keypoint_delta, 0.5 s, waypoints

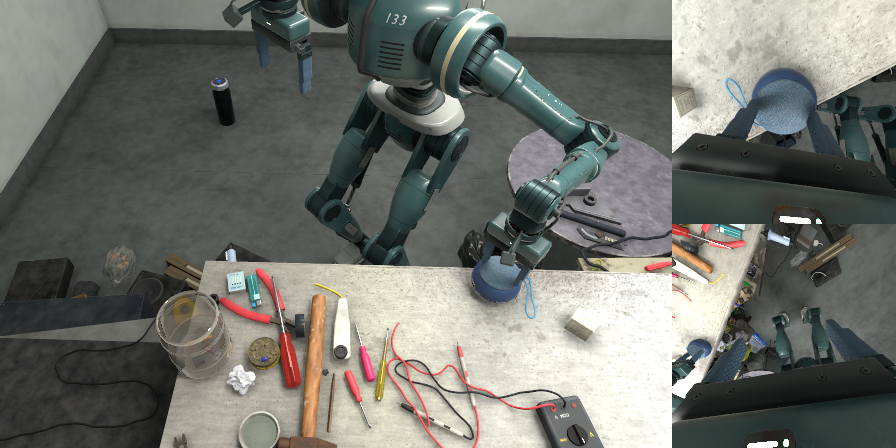R -95 522 805, 0 100 0, -69 0 73, 110. L 353 825 563, -2 100 0, -70 -1 72, 68. Camera 1699, 1 77 64, 100 -1 0

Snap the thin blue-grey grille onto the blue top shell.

L500516500500499499500499499
